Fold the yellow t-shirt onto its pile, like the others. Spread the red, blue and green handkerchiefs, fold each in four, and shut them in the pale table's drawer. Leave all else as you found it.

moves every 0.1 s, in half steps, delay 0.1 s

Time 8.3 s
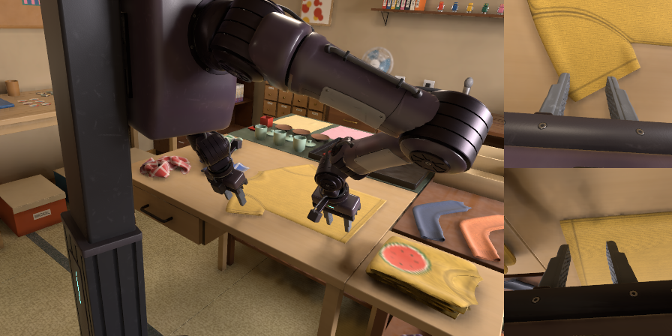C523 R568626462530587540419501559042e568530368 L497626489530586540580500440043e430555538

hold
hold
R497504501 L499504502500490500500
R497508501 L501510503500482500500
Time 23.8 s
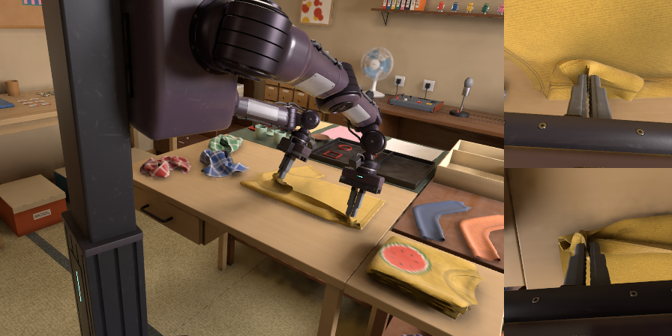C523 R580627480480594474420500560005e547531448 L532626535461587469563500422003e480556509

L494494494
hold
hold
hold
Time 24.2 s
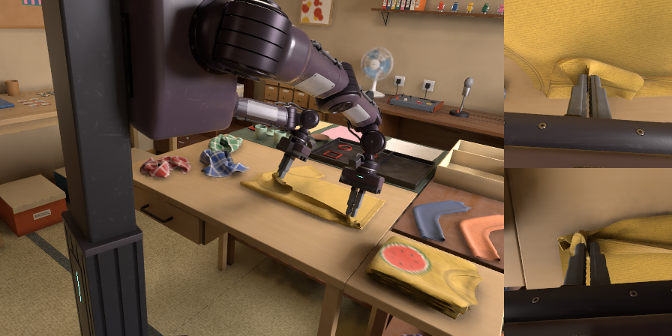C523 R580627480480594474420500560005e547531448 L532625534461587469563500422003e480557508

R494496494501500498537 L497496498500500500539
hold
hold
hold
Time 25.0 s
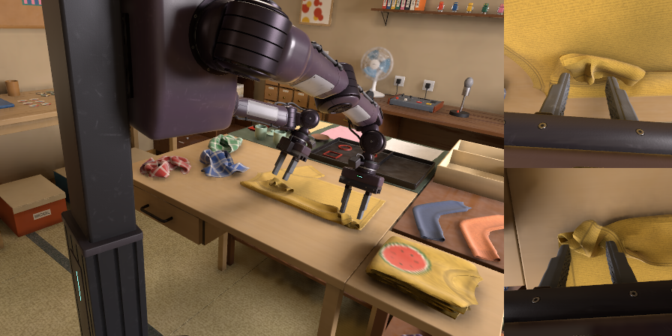C523 R580628480480595474420500560042e547531448 L532625535461587469563500422042e480557508

R494496491
R490500486e529490478 L500492500503502495500
R493490496506500494500e560480451 L504486505507502490500
R506474509514500490500e568476439 L507482507509500487500
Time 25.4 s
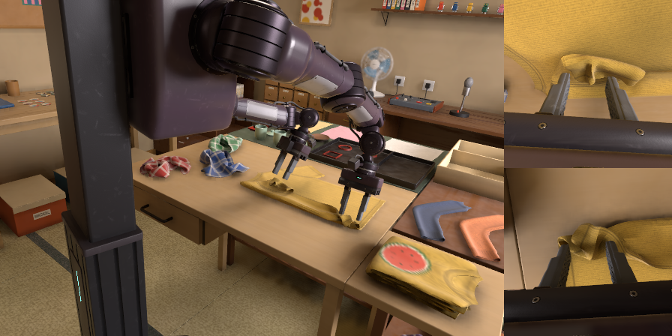C523 R580627480482595475420500560042e554529442 L532624536464589471562500422042e479558507

R510468511517500489500 L508478510513500484500
R505472510517498489500 L507476512515500481500
R504472512515498488500e531474460 L507474514516500479500
R504474512515500488500e526470464 L507474514516500479500
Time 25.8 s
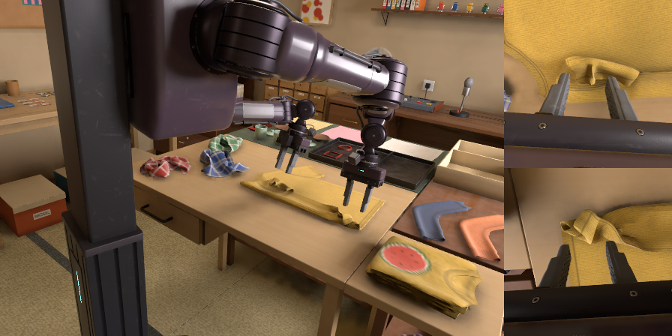C523 R583621483491599487419500559042e566523428 L535619539477596481562500422042e476563501

R506476513518500488500e525474466 L508476513516500479500
R507476512518500488500 L508476510516500479500
R505476510517500489500 L506474509516500479500
R505478510517500489500 L506476509515500481500
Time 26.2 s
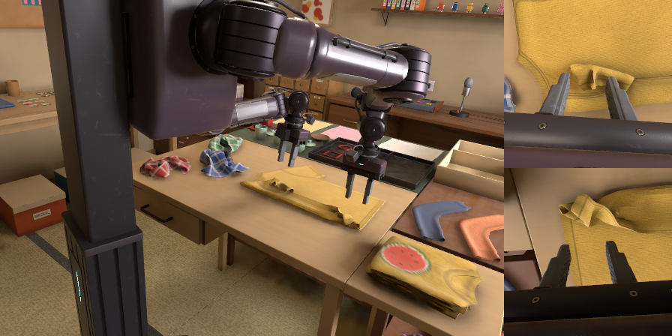C523 R585616486500600500420500559042e571518419 L537614541493600494562499422042e472567496

R505480510515500488500 L505480508514500483500
R503480509513500492500 L503482507513500484500
R505482508512500493500 L500484507511500486500
R502488504508500495500e503506485 L499490504508500491500
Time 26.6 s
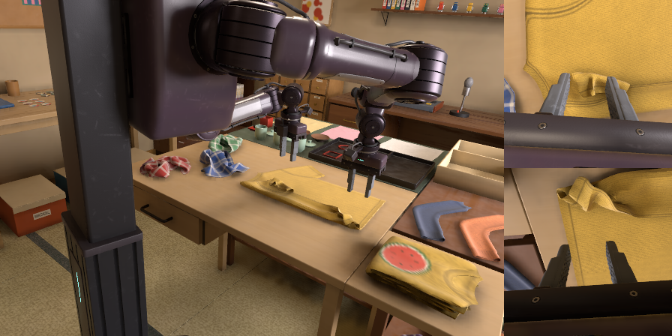C523 R586612488507599510420500559042e573517412 L538610543505600504562500422042e467571494

R499496502502500497500
L498498499
R498500499
hold
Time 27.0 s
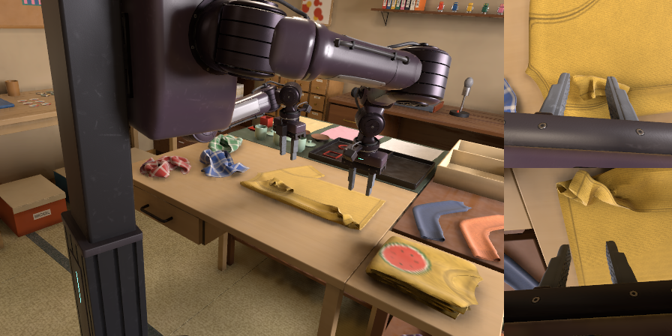C523 R586612488509599511420500559042e573517411 L538609543506600505562500422042e467571494

hold
hold
R497496498
R497496498
hold
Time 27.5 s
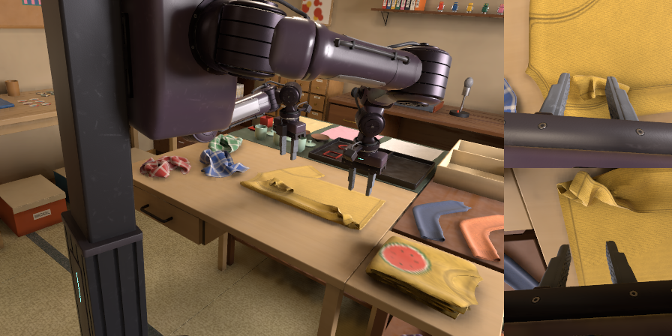C523 R586611488509599511420500559042e574517411 L538609543506600505562500422042e467571494

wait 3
Le488506507
Le481508507
Le483506508
hold
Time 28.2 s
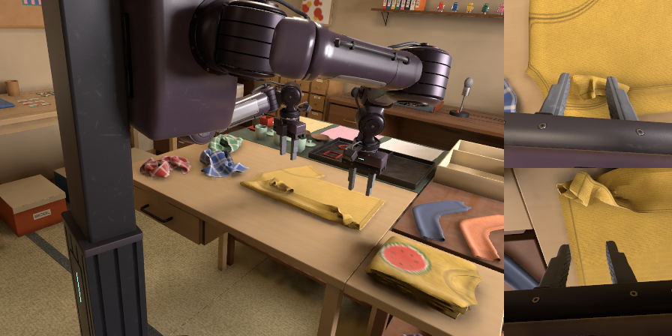C523 R586611488509599511420500559042e574517411 L538609543506600505562500422042e463573494

R490500486503500499484 L491502485501498498500e479512496
R476502468 L481506464503496495500
R463506450503500499500 L469514442505494492500
R457510441504500498500 L464520431508494491500
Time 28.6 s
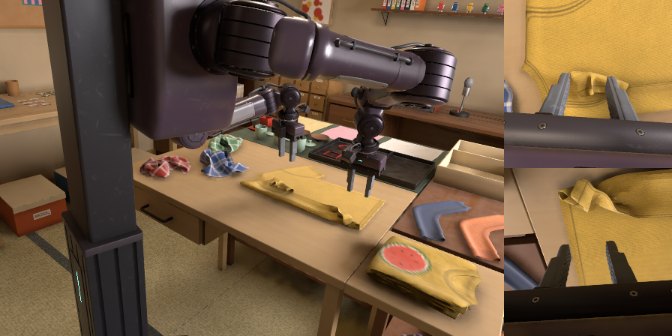C523 R583612483509599512420500559042e575518403 L536611538509599507564500423042e455577489

R458520439504500498500 L460530429508494491500
R459530445504500498500 L460538433505494492500
R463538454502500497500 L463542440503494495500
R469542463502500497500e497514472 L468542450502494497500
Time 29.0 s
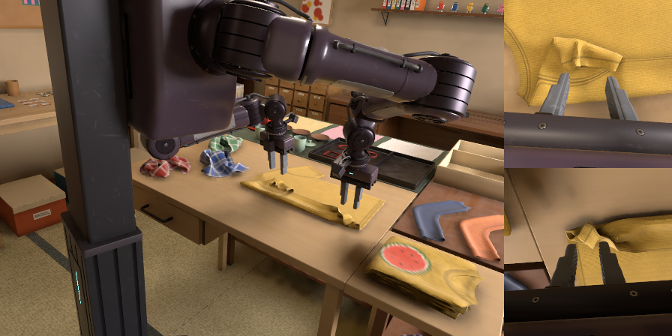C523 R574617471511598516420500559026e575521391 L527618522514598513567500426042e436581486

R479534477504500498500e498508482 L479532467
R490514489 L488514485
hold
hold
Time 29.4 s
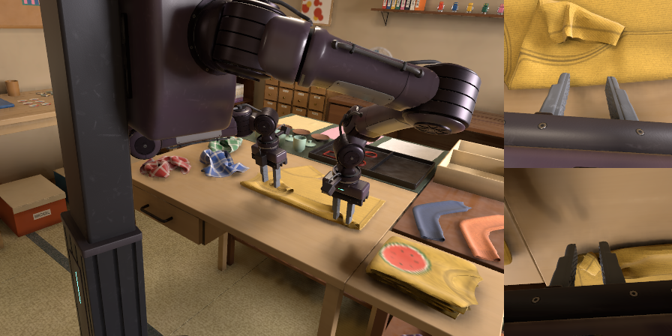C523 R571623466512598517420500560026e574522388 L524623516515598514569500427042e430581487

hold
hold
hold
R499500502 L499500502
hold
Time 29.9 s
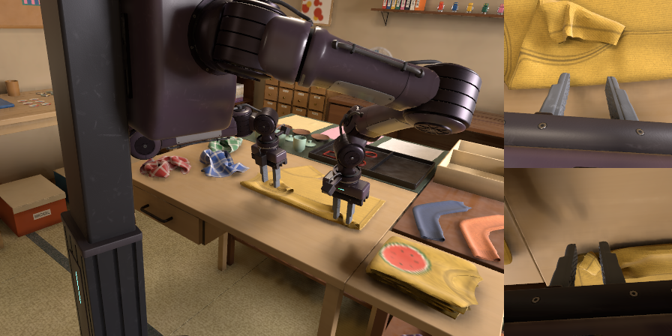C523 R571623466512598517420500560026e574522388 L524623517515598514569500427042e431581487

L499500502
hold
hold
R499506502501500498500 L499508502501500498500
R501516503 L501520506504500498500
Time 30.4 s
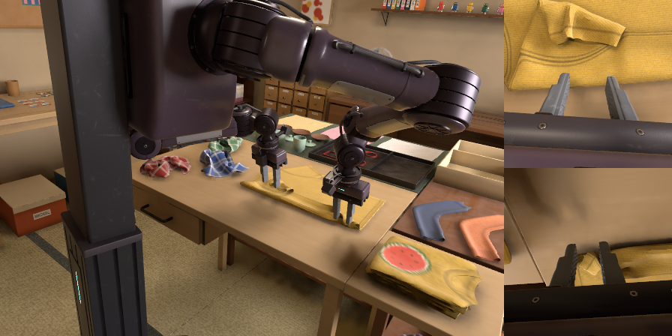C523 R571624467512598517420500560026e574523389 L524624517515598514569500427042e430581488

R501522506502500497500 L503524509505500496500
R503520507505500496500 L504520512503500495500
R505514508 L504518512503500495500
R506510509502500497500 L506514513
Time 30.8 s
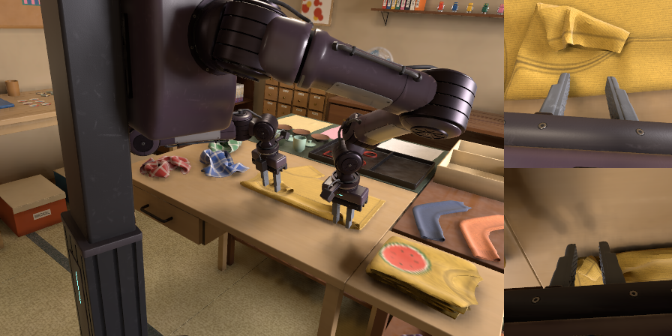C523 R572628468514597520420500560026e574525389 L525629519518597517569500427042e428580494

R507506514500500500500 L510512518
R510504518498500503500 L515508521
R515502521496500502500 L518504524499500502500
R516500523495500504500 L519502526496500502500
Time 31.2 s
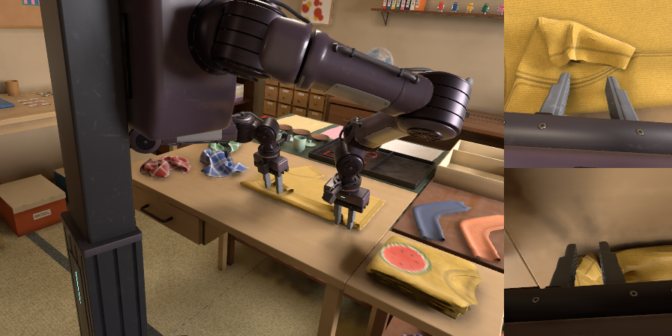C523 R574630471514597519420500559026e574526394 L528631523518597517569500428042e432580496

R515498524495500504500 L518500528495500504500
R515500521493500503500 L517498525496500507500
R515500521492500505500 L519498526496500507500
R515498524492500505500 L519498529494500506500
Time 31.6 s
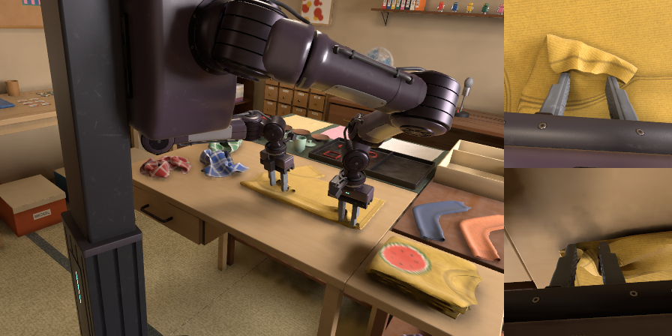C523 R578630477511598514420500559026e573527402 L533632530514598514569500428042e441579496

R517498525494500506500 L518498528494500506500
R515500524494500506500 L518498528495500504500
R516500523493500503500 L518496531495500504500
R517500525496500502500 L520496532
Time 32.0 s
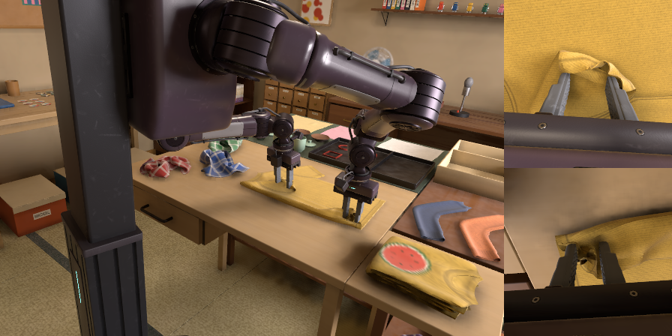C523 R582631482506599509420500559026e571528411 L537632536510599509569500427042e450577498

R517500525496500502500 L521498530498500503500
R517502525e484498550 L520498532498500503500
R517502525497500501500 L519498529498500503500
R515500521 L518498528498500503500
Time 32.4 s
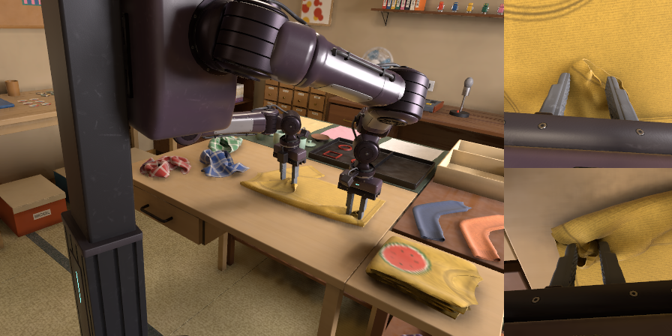C523 R587631488505600506420500559026e568527421 L542632543507599507569500427042e458573503

R512496518501500498500 L515496524
R512494515505500496500 L513494520
R510486514508500495500 L510488518502500497500
R507480512508500495500 L508482517506500494500
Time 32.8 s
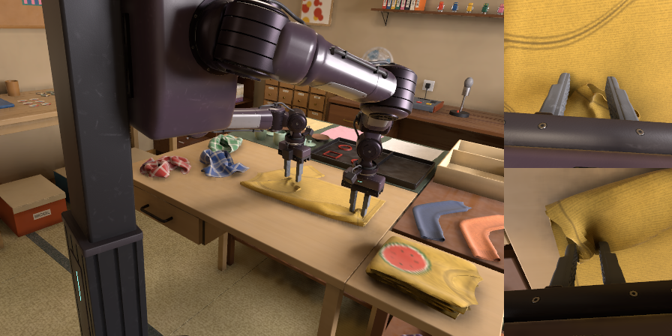C523 R590631493506600508419500559026e567527423 L546631549506600506569500427042e462570507

R507476512506500494500 L506478516507500493500
R508474510506500494500 L505474515507500493500
R506474509506500494500 L504472512507500493500
R503474507505500496500 L503470509504500493500
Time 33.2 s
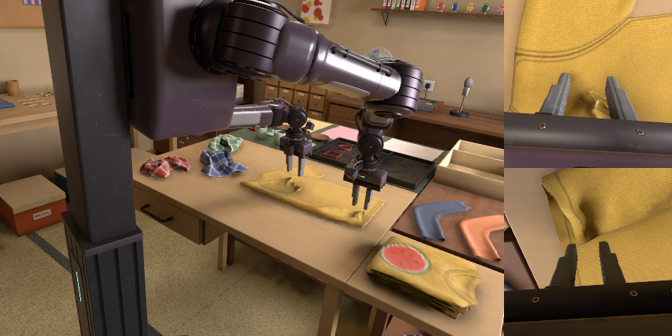C523 R592626495510599513420500559026e569525420 L548626553511599511569500427042e461570508

R502474504505500496500 L502470508504500493500
R502476504505500496500 L503474507505500496500
R501484503504500498500 L499484504
L499492502501500498500
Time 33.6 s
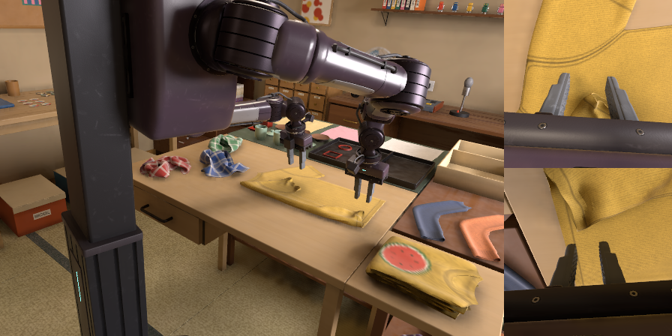C523 R593621497512598516419500559026e570523418 L549621554515598514569500427042e460570508

L498498499
hold
R497498498
hold
R498498496
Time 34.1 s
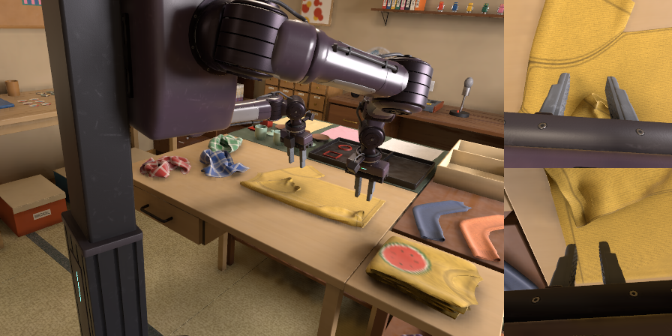C523 R593621497512598517419500559026e570523418 L549621555515598515569500427042e460570508

hold
L499498497
hold
hold
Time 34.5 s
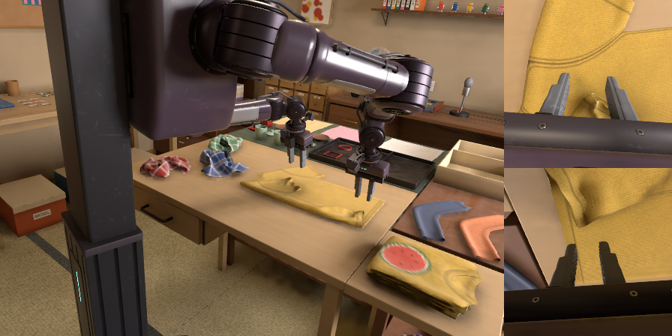C523 R593621497512598517419500559026e570523418 L549621554515598515569500427042e460570508

hold
B503501502
B511503507
L497500501 B521507514
B530510519
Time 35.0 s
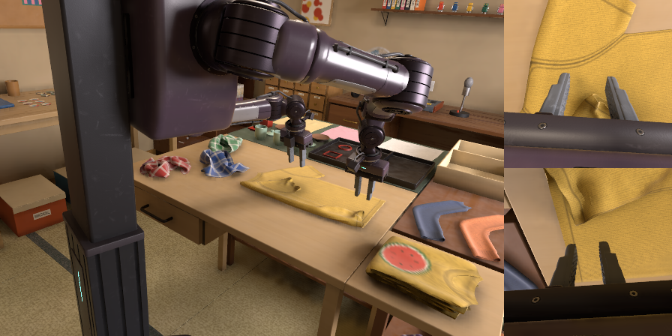C523 R593620500512598517419500558026e573523425 L548620558515598515570500428042e461570512

L500504507 B535512523
B536512524
B532511522
B525508517
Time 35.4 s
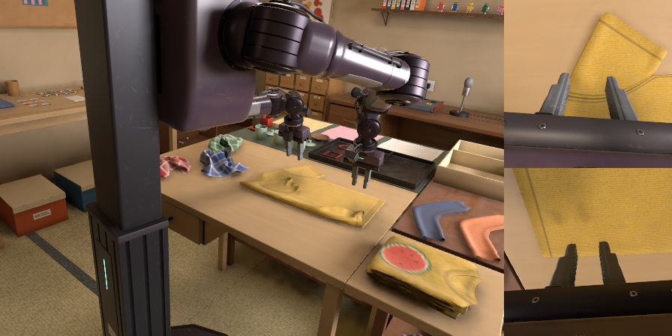C523 R597621525511598517415500552026e582523447 L548621579514598516575500434042e463570526

B516505510
hold
hold
hold
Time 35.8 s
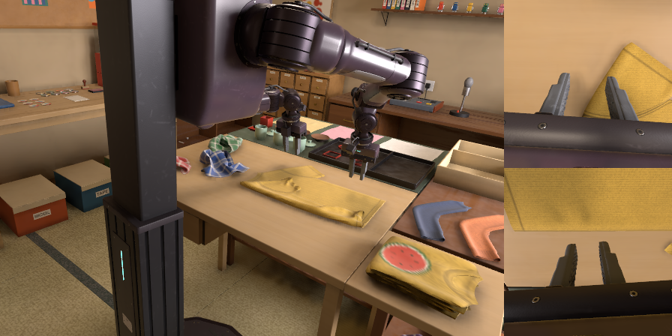C523 R597621534511598518413500550026e584523452 L547621586514598516576500435042e463571529

hold
hold
hold
hold
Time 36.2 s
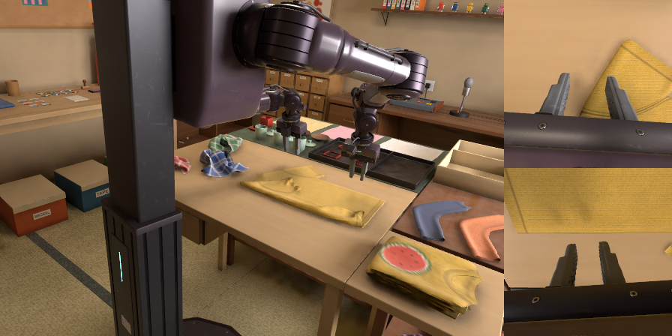C523 R597621533510598518413500550026e583523452 L547621586514598516576500435042e464570530

hold
hold
hold
L498498499
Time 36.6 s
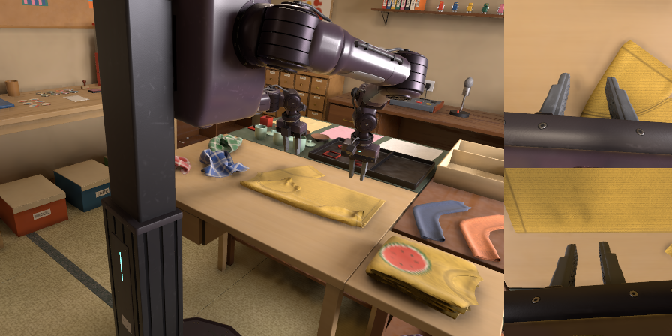C523 R597621533511598518413500550026e584523452 L547621586514598516576500435042e464570530

R498498499e498506506 Le507502504
Re501510503 L498496499e509512501
R498496499e502514501 Le510522499
Re502516501 Le513526499
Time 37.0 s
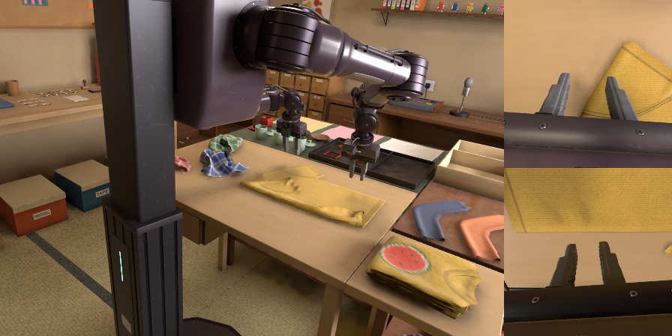C523 R597621533511598518413500550026e584525452 L547620586514598516576500435042e465574529

Re503518499 Le514528500
Re503520499 Le514528500
Re502518501 L498498499e513524502
R498498499e499514504 Le511518502
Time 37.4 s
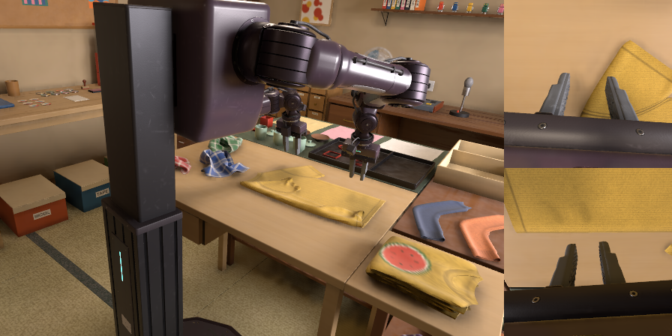C523 R597621533511598518413500550026e586528450 L547621586514598516576500435042e467581528

R497500498e498510506 L498500499
L498500499
hold
hold
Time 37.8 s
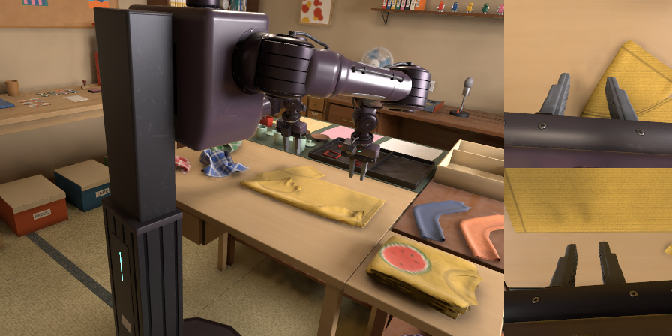C523 R597621533511598518413500550026e586529450 L547620586514598516576500435042e467582527

hold
R501500496498492499504 L502500497500502500491
R504502493498482499500 L505502496500506500500
R507500493497478501500 L509502494500508500500
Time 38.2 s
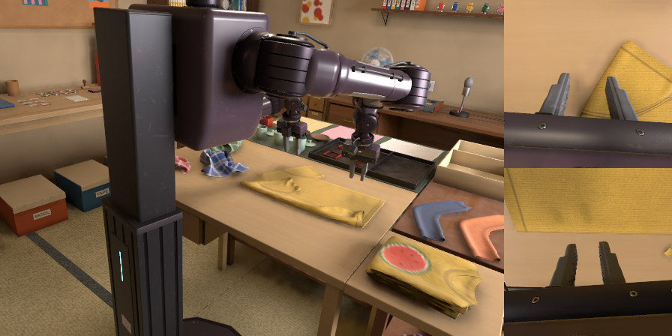C523 R598621533510598518410501544026e586529450 L548621586514598516575500434042e468582528

R507500490496478499500 L509502494500508500500
R507502490497476498500 L509502494500508500500
R508504488496472499500 L510502492500508500500
R509502489496470499500 L512502493500510500500
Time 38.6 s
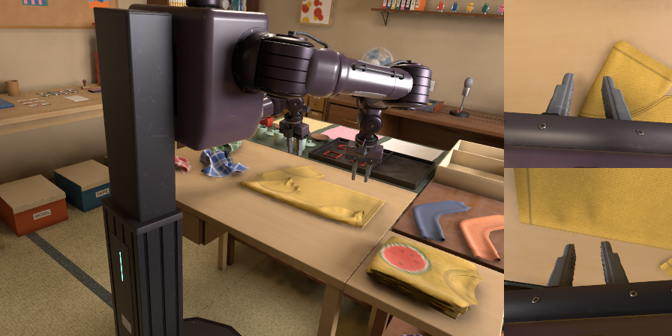C523 R600622531507598516404502526030e586528450 L550622584515598515571500429033e469581528

R509502489496470499500 L513502494500510500500
R510502488494470498500 L512502493500510500500
R510502488495468497500 L513504492500510500500
R510502488497466498500 L513502492501512498500
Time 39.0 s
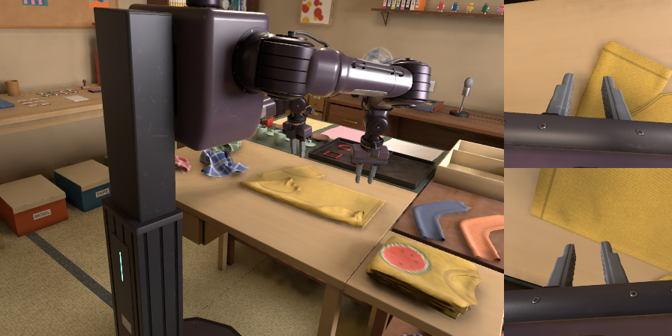C523 R603623529504599514400504502030e586527451 L554623583515598514565500424033e471580529

R510504488496466499500 L513502492501512498500
R509504487494466498500 L514502493500512500500
R509502487494464498500 L514504493500512500500
R511502486494464498500 L514504493500510500500
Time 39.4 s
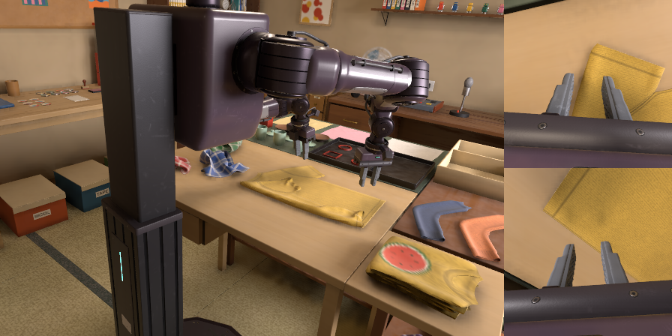C523 R605624526501599510403504475030e585526452 L557624582517598512557500418033e472579530

R513502487494466498500e489492524 L514502493500510500500
R510502488496466499500e490490522 L513502492500512500500
R510502488496468499500 L510504492500512500500
R509502487494468498500 L512502493500510500500
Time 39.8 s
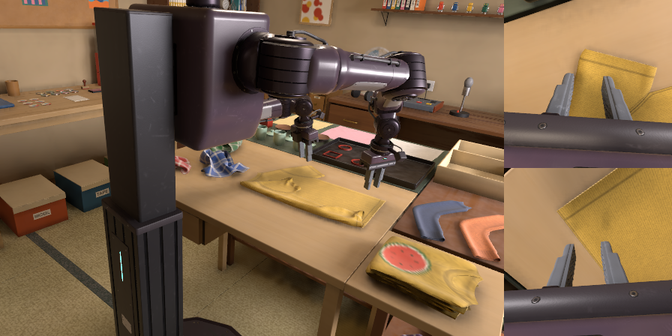C523 R609625523500600507413503450030e584524455 L561625580518598511550501414033e474577531

R508502488495470497500 L512502493498510499500
R509502487497472498500 L512502493498510499500
R510502488496472499500 L510502492500508500500
R508502491496474499500 L510500492501508498500
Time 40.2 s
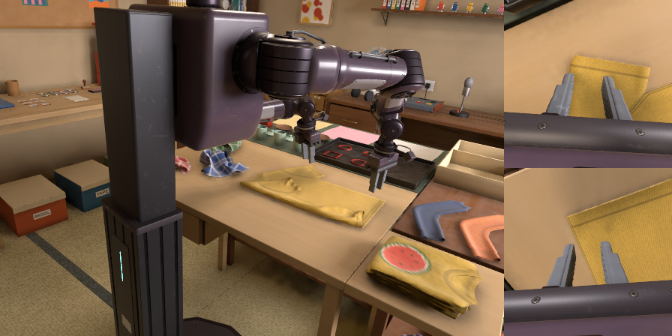C523 R611626521500600503427502432030e583523457 L564626579518598509544500410033e476575532

R505502492497476498500 L508502495500508500500
R504500491497478498500 L508502495500508500500
R504500491497482501500 L506500494500506500500
R502498494498490499500 L502498497
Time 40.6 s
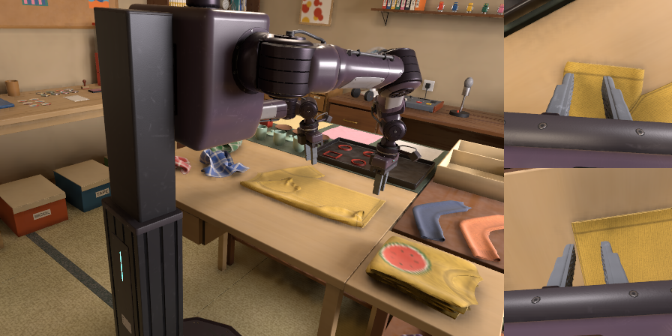C523 R613626520500600500440500420030e582523459 L566627578519598508539500408033e478574533

hold
R497498498500500500500
hold
hold
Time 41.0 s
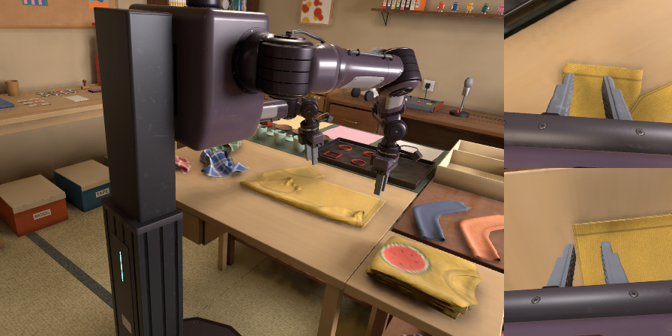C523 R613626519500600500441500420030e582522459 L566626578519598508539500408033e478573533

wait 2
R498506496 L498504499
R499514494 L498512499
R497518493 L498516499
R497520493 L498516499501502498500
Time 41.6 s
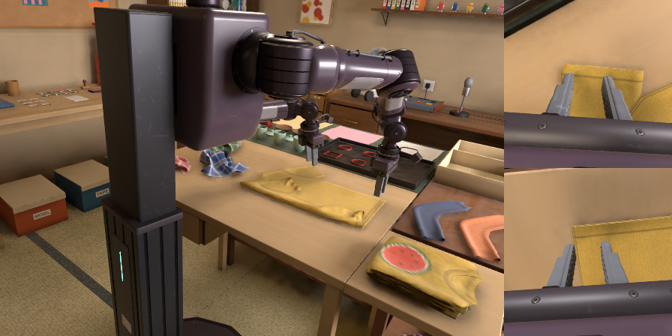C523 R613629519500600500441500420030e582524459 L566629578519598508539500408033e478573533

R497520493 L498516499
R499514494 L498514499
R498508496
hold
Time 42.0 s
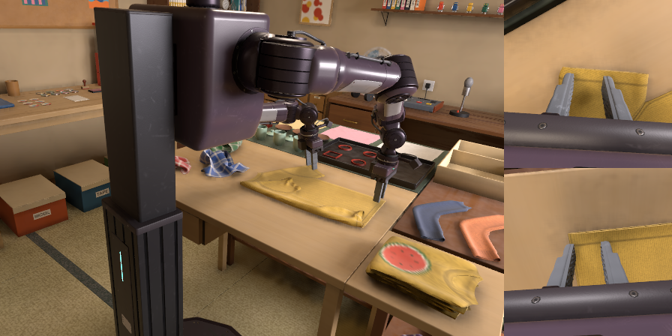C523 R614633518500600500441500420030e581527460 L567632578519598508538500407033e477573534

hold
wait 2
R498498496500500500494 L497500498500500500495
R496502495 L498502499
R496506495500500500490 L497502501500500500491
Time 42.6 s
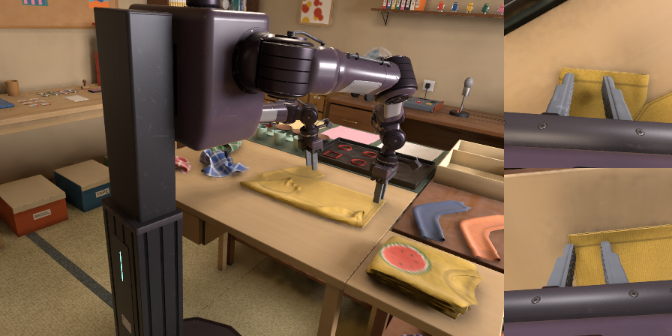C523 R614633518500600500441500420030e581527459 L567632578519598508538500407033e477573534

R496506495
R494506494500500500496 L497498498498500499486
R495510492
R495512492500500500495 L499498497500500500481
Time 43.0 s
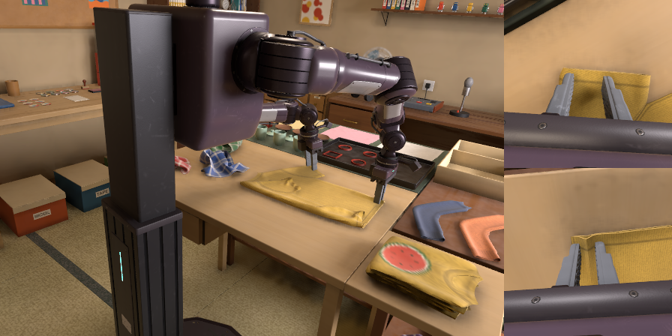C523 R613634517500600500441500420016e582527459 L566632578520598508538500407033e477573534

R494510491
R495508492500500500497 L500500500500500500490
R494508491
R493508493498500499497 L498500499
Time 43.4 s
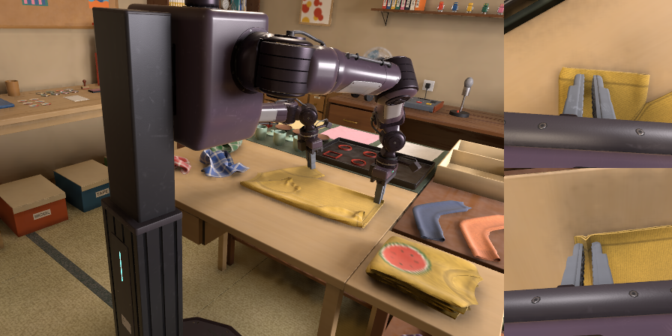C523 R613634517500600500441500420008e582527458 L567633578520598508538500407009e477573534

R494508491 L498500499
R494508491 L498502499500500500491
hold
R492508490
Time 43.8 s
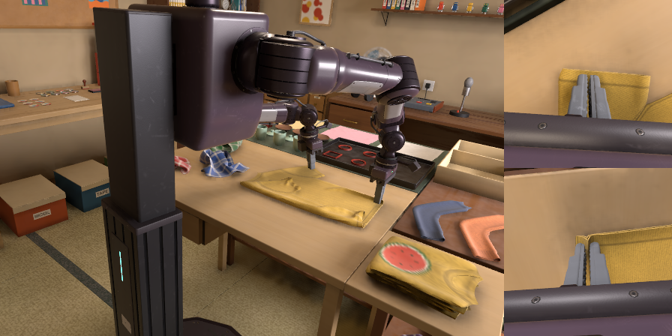C523 R613634516501600500440500420005e583527457 L567633578520598508538500408000e477573534

R492508490499500502490 L498500499
hold
L498500499
hold
